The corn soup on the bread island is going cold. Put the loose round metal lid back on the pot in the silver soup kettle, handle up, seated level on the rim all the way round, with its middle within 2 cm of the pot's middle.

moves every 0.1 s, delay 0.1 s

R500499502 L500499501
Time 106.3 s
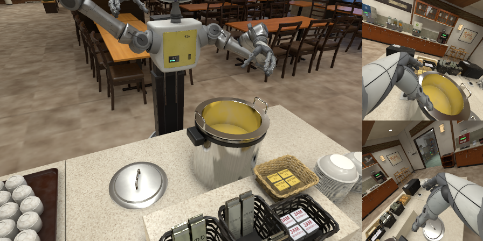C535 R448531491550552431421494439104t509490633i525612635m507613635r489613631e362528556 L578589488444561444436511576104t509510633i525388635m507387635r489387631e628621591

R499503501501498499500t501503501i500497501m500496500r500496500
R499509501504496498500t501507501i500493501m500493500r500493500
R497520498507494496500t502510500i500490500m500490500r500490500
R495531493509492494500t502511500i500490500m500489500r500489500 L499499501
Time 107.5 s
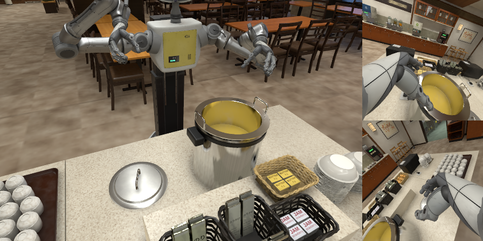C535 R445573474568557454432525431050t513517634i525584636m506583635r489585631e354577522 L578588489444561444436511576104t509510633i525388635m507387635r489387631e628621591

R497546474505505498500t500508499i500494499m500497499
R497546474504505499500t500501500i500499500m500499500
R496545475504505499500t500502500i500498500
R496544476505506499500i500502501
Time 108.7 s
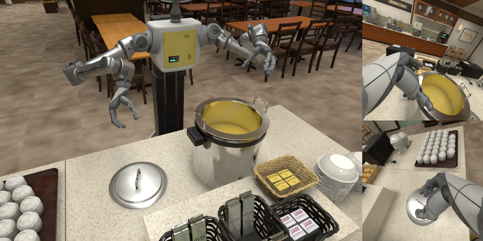C535 R442634440557567453418541460046t514520634i525582635m506582635r489582631e362611516 L578589488445562444436511576104t509510633i525388635m507387635r489387631e628621591

R499547480508510502500
R500547481509510502500
R500548483510511502500e527524485
R501548485510511503500e530525485
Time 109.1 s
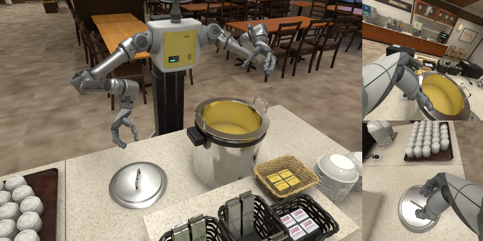C535 R442656432548575454412543478046t514520634i525582635m506582635r489582631e370621511 L578589488445562444436511576104t509510633i525388635m507387635r489387631e628621591

R502546487510510503500e529520485
R502541490510510502500e525508484
R501533493509509502500e520502485
R500523496507506502500
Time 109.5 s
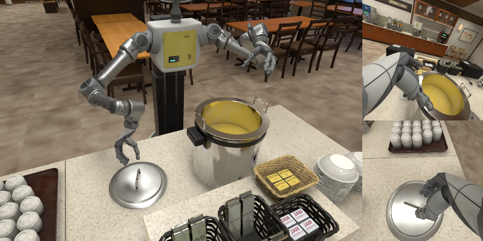C535 R442676426539583460409542498046t514520634i525582635m506582635r489582631e381629505 L578589488445562444435511576104t509510633i525388635m507387635r489387631e628621591

R501513499504503501500
hold
R500499501
hold
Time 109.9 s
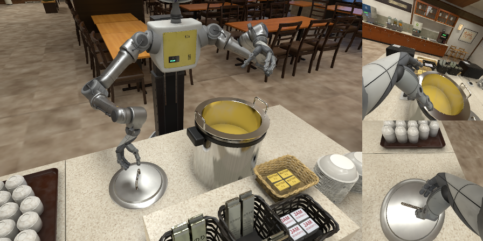C535 R442681425536585463409540503046t514520634i525582635m506582635r489582631e386630503 L578589488444561444436511576104t509510633i525388635m507387635r489387631e628621591

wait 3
R500498502
hold
hold
R500499500t500499500
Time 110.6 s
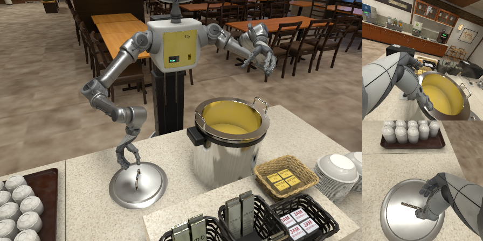C535 R442681426536585463408540503046t514520634i525582635m506582635r489582631e385630503 L578589488444561444436511576104t509510633i525388635m507387635r489387631e628621591

R503505496t500503500i500496500m500496500r500497500
R506513492t500504500i500497500m500499500r500494500
R509521490500501500500t501516497i499491498m500496499
R510524489t500501500i500498500m500498500r500499500
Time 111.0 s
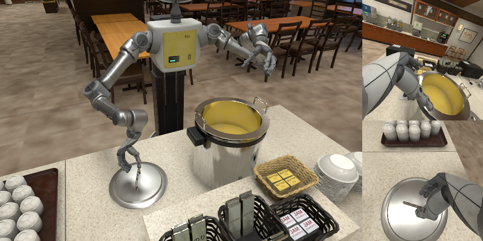C535 R444685423536586463409540503040t514523634i525579635m506580635r489578631e388631502 L578589488444562444436511576104t509510633i525388635m507387635r489387631e628621591

R510522490t500501501i500496500m500496500r500497500
R508517492t500498502m500496501r500495500
R505512495i500496500m500496500
R503508498t501504500i500496500m500495500r500495500
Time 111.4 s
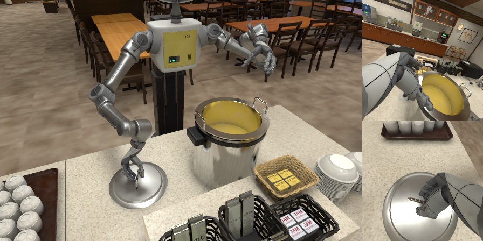C535 R448694419536586463408540504032t515527634i525574635m506576635r489574631e395635500 L578589488444562444436511576104t509510633i525388635m507387635r489387631e628621591

R502503500t501505500i500496500m500495500r500495500
Ri500496500m500495500r500495500
Rt501504500i500496500m500495500r500495500
Rt501504500i500496500m500495500r500495500
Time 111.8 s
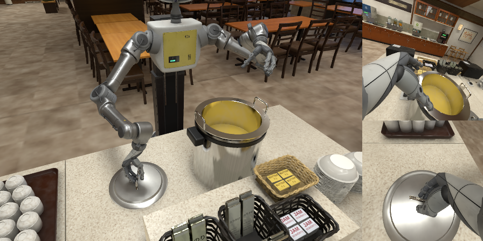C535 R449696418536586463408540504021t515532634i525569635m506570635r489568631e396636500 L578589488444561444436511576104t509510633i525388635m507387635r489387631e628621591

Rt501504500i500496500m500495500r500495500
Rt501504500i500496500m500495500r500495500
Rt501504500i500496500m500495500r500495500
Rt501504500i500496500m500495500r500495500
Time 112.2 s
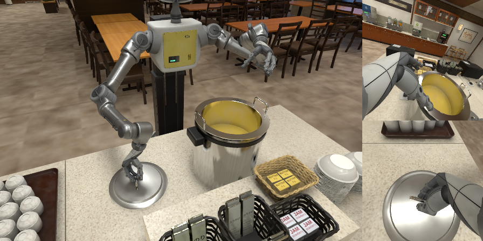C535 R449696418536586463408540504011t516536634i525564635m506563635r489562631e396636500 L578589488444561444436511576104t509510633i525388635m507387635r489387631e628621591

Rt501504500i500496500m500495500r500495500
Rt501504500i500496500m500495500r500496500
Rt501504500i500495500m500495500
Rt501504500i500495500
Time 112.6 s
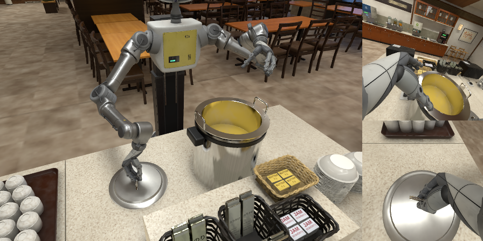C535 R449696418536586463408540504002t517541634i525560635m506557636r489556632e396636500 L578589488444561444436511576104t509510633i525388635m507387635r489387631e628621591

Rt500505498i500497499m500498499r500498500
Rt502517493i498491496m500496497r500497500
Rt503528486i497485492m500493495
Rt503530485i496482491m499493496
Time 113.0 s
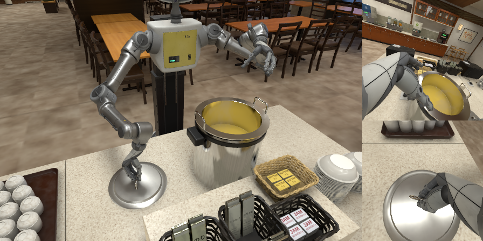C535 R449696418536586463408540504000t518545633i525558635m506554634r489554632e396636500 L578589488444561444436511576104t509510633i525388635m507387635r489387631e628621591

Rt503528486i496481490
Rt503527485m499493496
Rt503526485i500480490m500495497r500495497
Rt502525486m500496498r500494497
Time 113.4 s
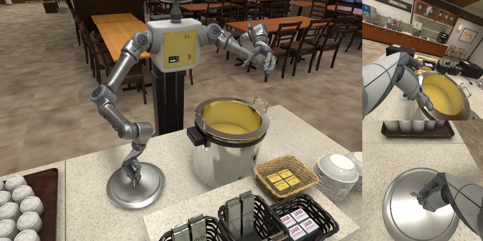C535 R449696418536586463409540504000t519552630i526559635m505549631r489553632e396636500 L578589488444561444436511576104t509510633i525388635m507387635r489387631e628621591

Rt502524487i495479490r500495498
R500498501t502524486i499476489r500499500
R500497501t502524486r500502501
R500491501t502523487i494476489r500501501
